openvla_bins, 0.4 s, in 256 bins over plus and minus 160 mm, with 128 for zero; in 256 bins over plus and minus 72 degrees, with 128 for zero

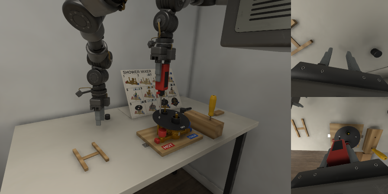R 68 -79 644, -4 96 29, 65 -19 73, 42. L -213 110 734, -4 96 29, 4 -29 96, 44. Base. Camera 386, 4 -96 -29

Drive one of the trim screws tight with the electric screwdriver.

128 132 128 128 128 128 73 128 128 128 128 128 128 102 128 128 128
